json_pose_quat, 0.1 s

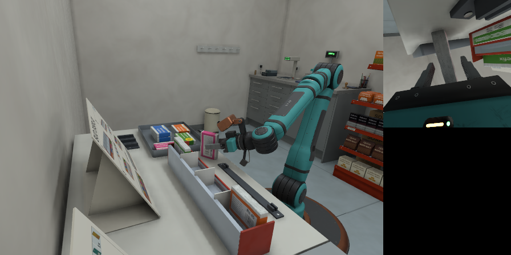R 436 -218 67, 24 -92 -31, 97 25 0, 64. Base. Camera 1144 365 455, -67 -67 -33, -72 70 3
{"arm": {"position": [0.436, -0.218, 0.067], "rotation": [0.465, 0.495, 0.639, -0.361], "gripper": 0.064}, "base": [0.000, 0.000, 0.000]}

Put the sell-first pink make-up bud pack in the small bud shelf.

{"arm": {"position": [0.441, -0.215, 0.067], "gripper": 0.044}}
